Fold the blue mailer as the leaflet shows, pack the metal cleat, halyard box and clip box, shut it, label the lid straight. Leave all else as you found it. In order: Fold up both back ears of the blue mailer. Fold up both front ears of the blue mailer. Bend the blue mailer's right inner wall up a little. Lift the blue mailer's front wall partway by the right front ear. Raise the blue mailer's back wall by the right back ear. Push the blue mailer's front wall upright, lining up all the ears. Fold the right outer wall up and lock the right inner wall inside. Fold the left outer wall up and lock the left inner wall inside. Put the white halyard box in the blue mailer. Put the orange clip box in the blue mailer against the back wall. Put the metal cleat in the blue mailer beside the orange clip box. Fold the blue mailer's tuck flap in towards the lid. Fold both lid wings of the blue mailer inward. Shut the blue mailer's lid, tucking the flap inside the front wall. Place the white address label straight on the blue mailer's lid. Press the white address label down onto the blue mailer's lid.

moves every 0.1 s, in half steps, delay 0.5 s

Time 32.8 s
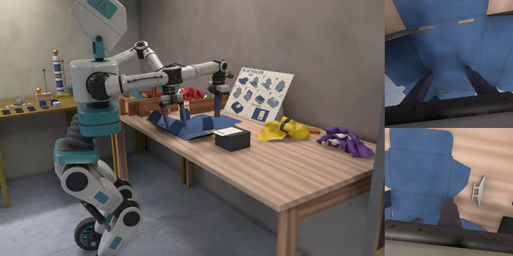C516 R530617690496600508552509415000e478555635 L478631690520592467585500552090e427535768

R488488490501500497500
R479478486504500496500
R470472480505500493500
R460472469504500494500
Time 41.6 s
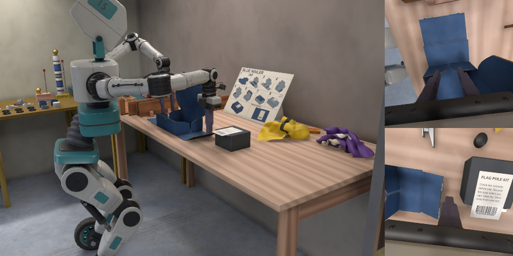C516 R517622633500600500552500414000e469555576 L464616718506600493586499551048e414524776

R497544508
R489540519
R482502536
R479466551 L501520502499500503504
R476448564 L501518502
R473450572
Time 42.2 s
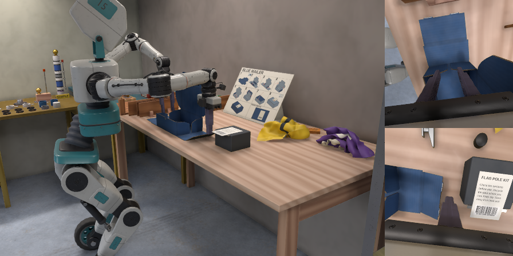C516 R517623633501600500551500414000e469555576 L464616718506600493586499551048e414524776

R469452572
R469452567501500502540e513472538
R473456556501500502540e508470534 L500520500
R477464548503500501540 L501520497
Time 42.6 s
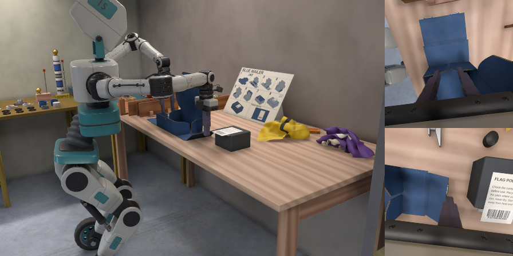C516 R514624639501600499551499414000e471555578 L464616718506600493586499551048e414524776

R475478544500500500540 L503520496
R473492549500500500540
R470504556501500502540
R471518553501500502530
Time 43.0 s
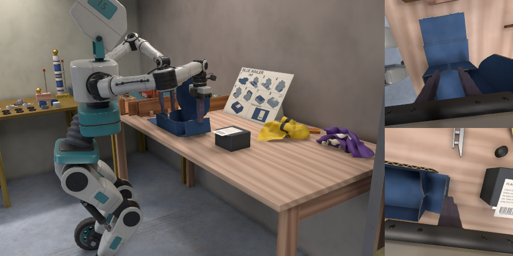C516 R507613654500600500552500414000e474550587 L465616718506600493586499552051e414524776

R476532546
R481540534
R489540523
R495542512500500500493
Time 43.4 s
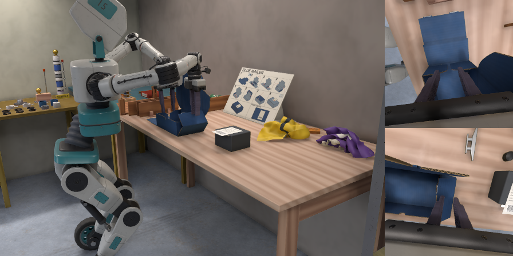C516 R501607664501600500552499414036e476546594 L465616718506600493586499552051e414524776

R501542502
R504544496501500502481
R507542492
R508542489500500500470
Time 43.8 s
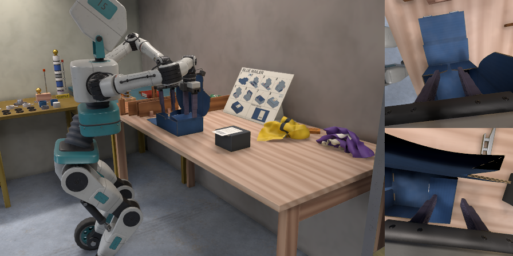C516 R496611673500600500552500414066e478548601 L465616718506600493586499552051e414524776

R509540487
R506540490500500500484e499512489
R510528488e499502494
R507528492501500502490e500510496
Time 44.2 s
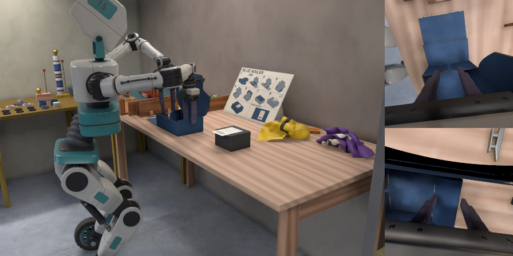C516 R495621675500600500551500414065e479552602 L465616718506600493586499552051e414524776

R505526493501500502490e500510496
R504522498e500510496
R502520499500502500497
hold
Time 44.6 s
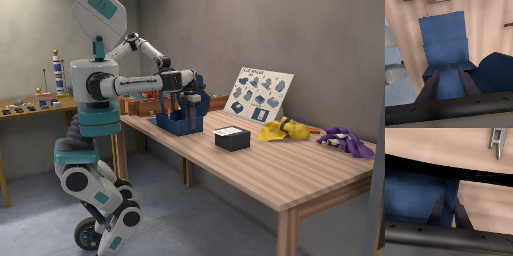C516 R496627673501600500552500414027e479555599 L465616718506600493586499552051e414524776

hold
L500516500
R504518500496500500500 L501498497
R507516501492500497500 L504476494501504502460
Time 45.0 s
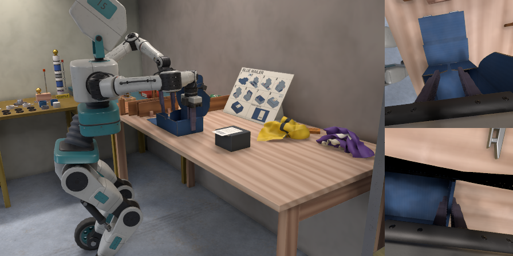C516 R497628671501600500552500415010e478555598 L465616718506600493586499552051e414524776

L509460482508522494460
R504514498495500498500 L514458470517542485460
L514476461524556481500e511466452
L516494461525562478470e514470448
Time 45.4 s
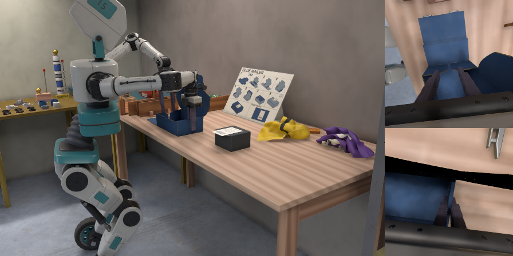C516 R497629671501600500552500414008e478555598 L465616718506600493586499552051e414524776

L518502460526564476500
L518502460526566476500
L517500458527566478500
L516500456527564478500
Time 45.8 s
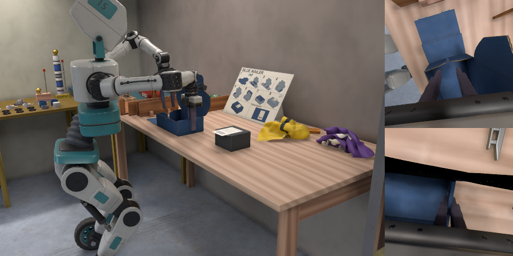C516 R498629671501600499552499415009e479555599 L466609714510599498593491536030e415520772

L515500454526564476500
L517500453524564477500e501484462
L517500453525564478500
L516500452527564478500
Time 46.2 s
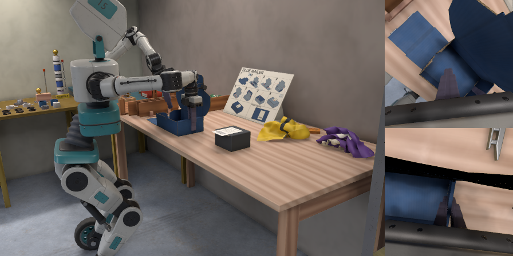C516 R498629671501600499552499415009e479555599 L470608705529595509595472485000e418515761

L519500448527566478500
L521502444527564478500
L526504440524564477500e509502473
L532504435524566477500
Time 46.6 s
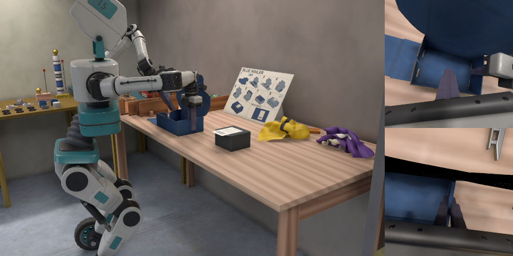C516 R498629671501600499552499415009e479555599 L473607695550586507569465437000e419512752

L539506426527566478500
L543510425525562478500
L536514442518546482500
L524520463510528488500
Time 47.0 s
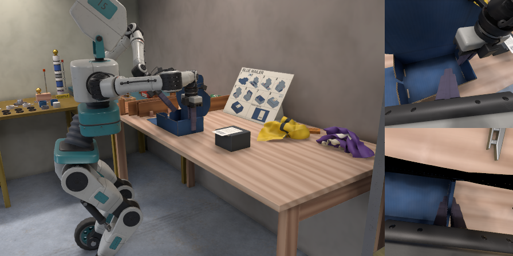C516 R498629671501600499552499415009e479555599 L477607683565576496524474407000e421511745

L512522483504514496500
L502522499
L497524508e510514502
L495532512e510516502
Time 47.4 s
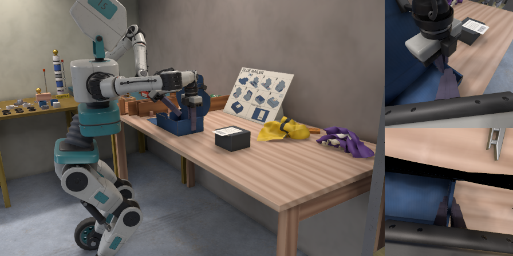C516 R498629671501600499552499415009e479555599 L483608670570567478478491403000e424513739

L494540514
L493546517
L491550518
R504514494 L492554520
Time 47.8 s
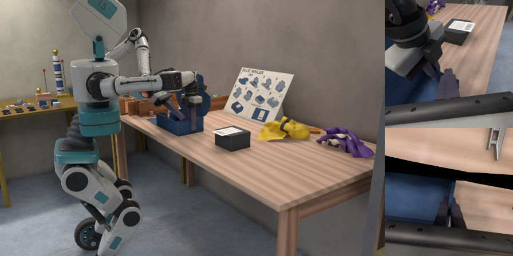C516 R498629671501600499552499415009e479555599 L487611662570564469459500409000e428517737

hold
R505514493495502498503 L492556520
L493556517
hold
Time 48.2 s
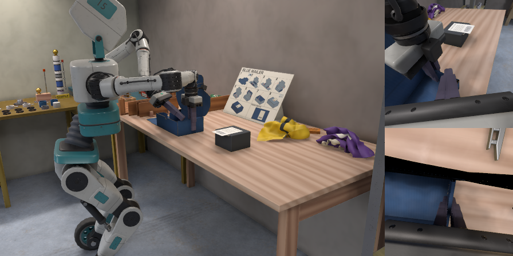C516 R498629671501600499552499415009e479555599 L487612663573560467458500409000e429519739

hold
R506508495495500498500
hold
hold
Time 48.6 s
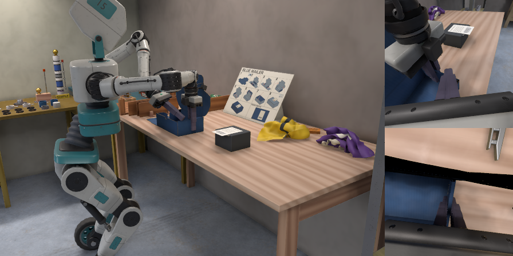C516 R498629671501600499552499415009e479555599 L487612663574559466458500409000e430521740

hold
hold
R506504495 L497554513
L499554507
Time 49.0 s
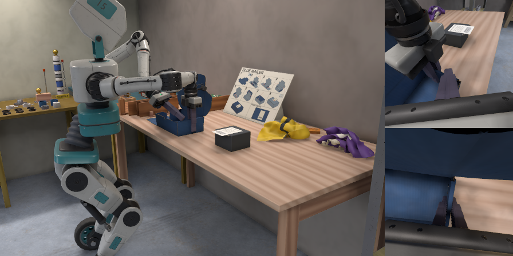C516 R498630671502600498552497415012e479556600 L487612663574559466458500409000e430521740

R508504494 L500554504
L504554503
L502554504
hold
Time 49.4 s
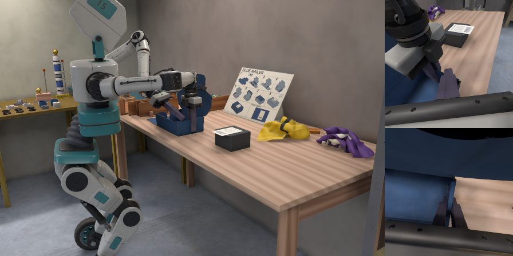C516 R498630671502600497552497415012e479555600 L487612663573559466458500409000e430521740

hold
hold
R504508500501502502495 L495534512
R505512502504502504500 L486514521504496516500
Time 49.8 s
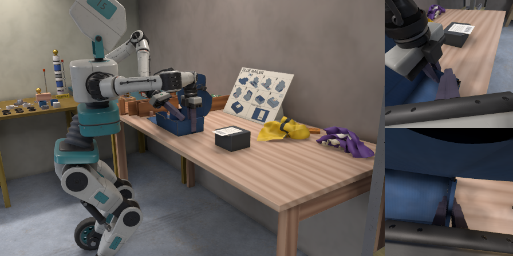C516 R498630671502600497552496415012e479556600 L487612662573559467459500409000e429520738

L471496548502488521500
R504502498500500500500 L454484582500478527500e443434529
L454476599499466534500
R500500500 L456482608498458541500e431440537
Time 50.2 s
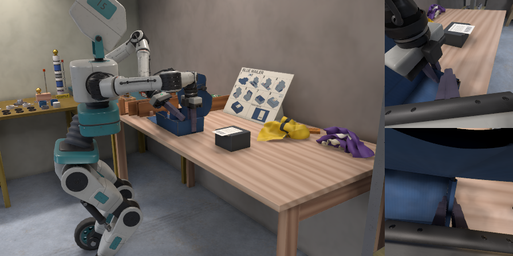C516 R498630671502600498552497415013e479556600 L487612662573560467459501409000e429520738

R502502499 L462486602498454544500e458486573
R504502498 L464490601497454547500e479516587
R505500493 L460496603496454549500
R507500487 L455500606498454548500
